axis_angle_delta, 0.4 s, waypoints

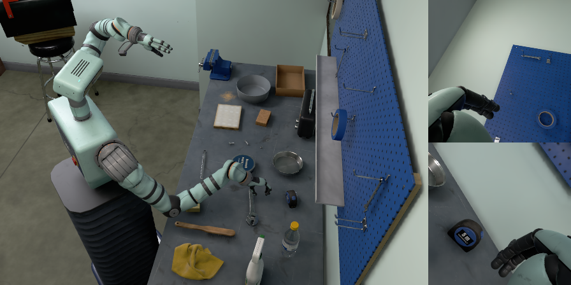R 527 -448 138, 10 -19 -98, 83 -52 19, 33, tips 12 17 104, 18 62 106, 4 63 105. L 350 -21 694, 61 -53 -59, 3 76 -64, 81, tips 13 10 103, 18 -89 104, 3 -90 105. Camera -212 -1172 1537, 39 57 -73, 82 -57 -1

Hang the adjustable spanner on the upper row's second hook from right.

right position: -2.5 2.2 -8.0; rotation: 0.84 0.39 -0.38 13.0; gripper: 3.3; thumb: 0.0 0.0 0.0; index: 0.0 -0.1 0.0; middle: 0.0 0.0 0.0
left position: 0.0 0.0 0.0; index: 0.0 0.0 0.0; middle: 0.0 0.0 0.0
